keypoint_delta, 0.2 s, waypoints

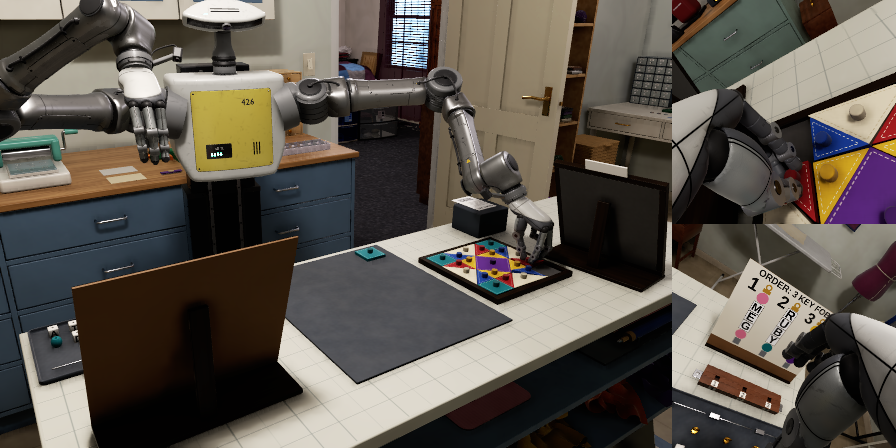R -337 235 1021, 0 100 0, 39 0 -92, 104, tips 9 -10 133, 25 112 135, 7 113 135, -11 113 131. L 492 568 1277, 0 100 0, -78 0 63, 6, tips 16 -37 135, 26 -59 136, 7 -59 135, -11 -45 62. Base. Camera 1423, 0 35 94, 100 0 0

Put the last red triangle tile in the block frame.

R499500500501500500501500500 L498503502505500496496500504t502491498i498508497m500503499r500500500 B500500500
